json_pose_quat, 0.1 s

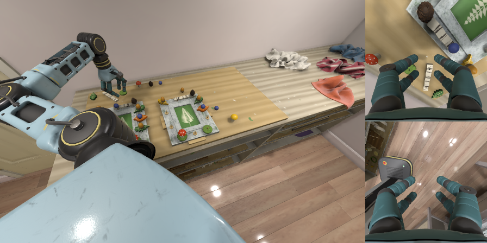R 307 -398 970, 0 0 -100, 19 -98 0, 40, tips 18 -28 131, 19 28 131, -19 28 131, -19 -28 131. L 210 649 934, 0 -1 -100, -95 -32 0, 29, tips 19 23 131, 19 -23 131, -19 -23 131, -19 24 131. Base. Head 46 53. Camera 102 54 1345, 42 43 -80, 72 -69 0
{"right": {"position": [0.307, -0.398, 0.970], "rotation": [0.000, -0.996, -0.093, -0.002], "gripper": 0.040, "thumb": [0.018, -0.028, 0.131], "index": [0.019, 0.028, 0.131], "middle": [-0.019, 0.028, 0.131], "ring": [-0.019, -0.028, 0.131]}, "left": {"position": [0.210, 0.649, 0.934], "rotation": [0.003, 0.812, -0.584, 0.004], "gripper": 0.029, "thumb": [0.019, 0.023, 0.131], "index": [0.019, -0.023, 0.131], "middle": [-0.019, -0.023, 0.131], "ring": [-0.019, 0.024, 0.131]}, "base": [0.000, 0.000, 0.000], "head": [0.804, 0.929]}

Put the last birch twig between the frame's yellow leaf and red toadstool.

{"right": {"position": [0.307, -0.397, 0.970]}, "left": {"position": [0.187, 0.706, 0.923], "rotation": [-0.001, 0.789, -0.615, 0.000], "gripper": 0.028, "thumb": [0.018, 0.023, 0.131], "index": [0.019, -0.022, 0.131], "middle": [-0.019, -0.022, 0.131], "ring": [-0.019, 0.022, 0.131]}, "base": [0.000, 0.000, -0.001], "head": [0.802, 0.929]}
